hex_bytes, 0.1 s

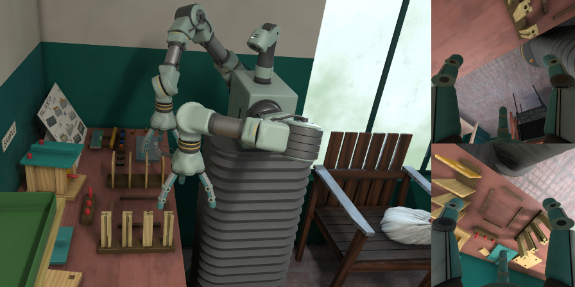R -121 693 1331, 0 100 0, 18 0 -98, 142, tips 0 -82 147, 71 41 147, -71 41 147. L -19 657 988, 0 100 0, -18 0 98, 142, tips 0 82 147, 71 -41 147, -71 -41 147. Base. Camera 946, 5 44 90, 99 -10 0

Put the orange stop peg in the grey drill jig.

7FF801878800800800000800800800800800800800800800800800800800800800000800800800800800800800800800800800800
